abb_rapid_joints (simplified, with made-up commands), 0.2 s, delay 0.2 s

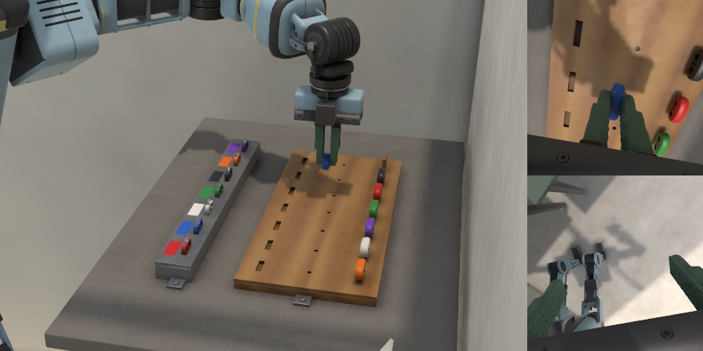R joints 28 127 27 123 -45 89 -138, 331 -320 332, 0 0 -100, 0 -100 0, 110. L joints -32 93 55 93 -89 85 -51, 420 583 84, 0 1 -100, 83 55 1, 12. Torso joints 400. Base. Camera 1327 -462 720, -64 63 -44, 70 72 1
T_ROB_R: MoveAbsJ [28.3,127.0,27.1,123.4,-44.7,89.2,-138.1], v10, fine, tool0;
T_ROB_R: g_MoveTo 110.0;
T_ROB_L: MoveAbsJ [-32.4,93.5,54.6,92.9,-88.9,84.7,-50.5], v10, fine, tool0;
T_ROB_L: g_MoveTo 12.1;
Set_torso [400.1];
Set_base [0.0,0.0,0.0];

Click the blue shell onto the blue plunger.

T_ROB_L: MoveAbsJ [-30.7,94.7,52.7,109.7,-89.5,84.2,-32.9], v400, fine, tool0;
T_ROB_L: g_MoveTo 0.0;
